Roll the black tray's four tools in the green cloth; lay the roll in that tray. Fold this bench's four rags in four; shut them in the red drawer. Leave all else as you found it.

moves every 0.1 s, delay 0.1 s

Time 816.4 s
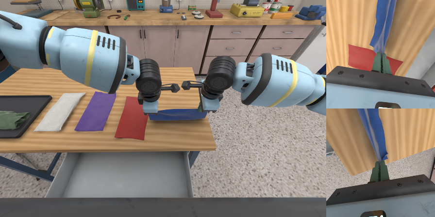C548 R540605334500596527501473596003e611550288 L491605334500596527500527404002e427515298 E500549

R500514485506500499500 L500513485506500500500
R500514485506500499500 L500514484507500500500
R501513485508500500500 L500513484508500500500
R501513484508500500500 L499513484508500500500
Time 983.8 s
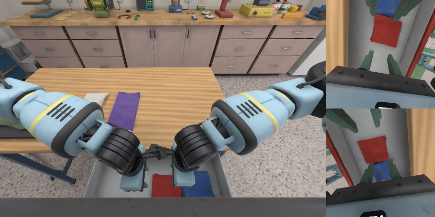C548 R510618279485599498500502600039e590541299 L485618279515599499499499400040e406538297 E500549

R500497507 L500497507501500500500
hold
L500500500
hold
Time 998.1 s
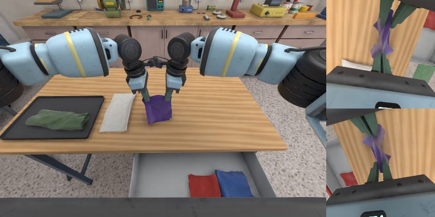C548 R504595345480598500500500600012e579537302 L484595347520598499499499400003e413535299 E500549

hold
hold
hold
R501500500500500500512
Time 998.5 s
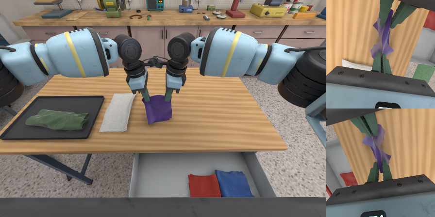C548 R504595345480598500500500600013e579537302 L484595347520598499499499400003e413535299 E500549

R500500500500500500534
R499500500 L499500500
R498501500
R497502500
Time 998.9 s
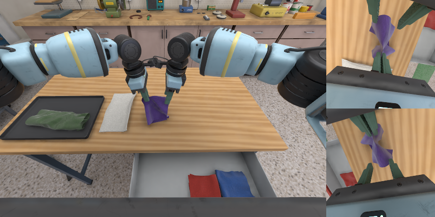C548 R504595345480598500500500600046e578537302 L484595347519598499499499400003e413535299 E500549

R497503500500500501500
R498506500500500502500
R499508500500500502500
R499510500500500502500
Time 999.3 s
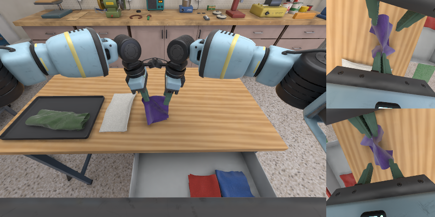C548 R503597345478598500500500600046e578539302 L484595347519598499499499400003e413535299 E500549

R498510500500500502500
R498509500500500502500
R499506500
R500503500500500501500
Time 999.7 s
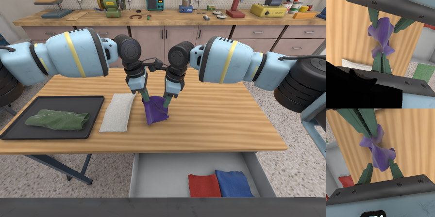C548 R502600345476597500500500600046e579542302 L484595347519598499499499400003e413535299 E500549

hold
hold
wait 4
R502498500 L500499500
R505495500500500501503 L500497500
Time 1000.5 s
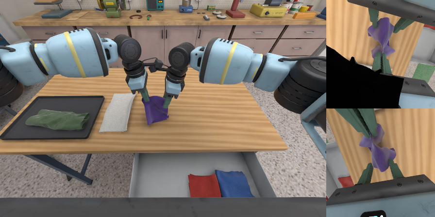C548 R502601345475597500500500600046e580542302 L484595347519598499499499400003e413535299 E500549

R508491500 L500495500
R509490500500500502500e511493497 L500495500501499499500
R510489500500500503500 L500494500
R510490500500500503500 L500493500
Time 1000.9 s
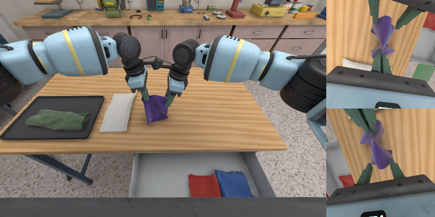C548 R506596345472596500500500600049e584540301 L484593347520598500500500400003e413534299 E500549

R510490500500500504500 L500492500
R510490499500500506500 L501490499
R510490497500500509500 L500487498
R510490496500500512500 L500485497
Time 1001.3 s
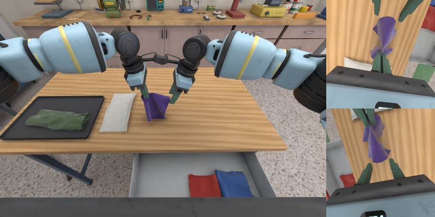C548 R510593345466594500500500600049e592540298 L484589346520598500500500400003e412532299 E500549

R510490497500500513500 L500485496e499489498
R509491497500500513500 L500486496
R507493497500499511500 L500488497
R505495497500500509500 L500492497
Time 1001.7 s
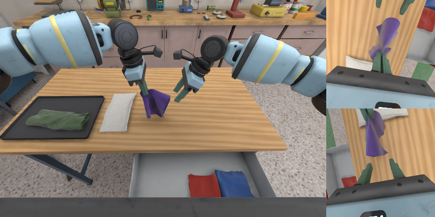C548 R514588344449586500500500600049e602545294 L484583345520598500500500400003e412529298 E500549

R503497498500500505500 L500496498
hold
hold
hold
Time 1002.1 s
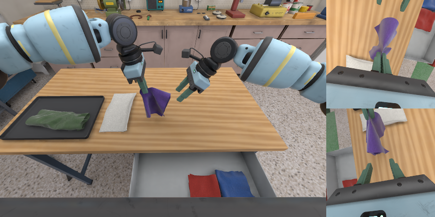C548 R515587343444583500500500600049e605546292 L484581344520598500500500400003e411528298 E500549

hold
hold
hold
hold
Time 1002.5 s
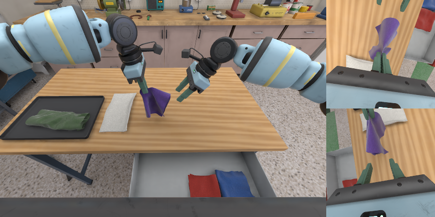C548 R515587343444583500500500600049e605546292 L484581344520598500500500400003e412528298 E500549

hold
hold
L500499500
hold
hold
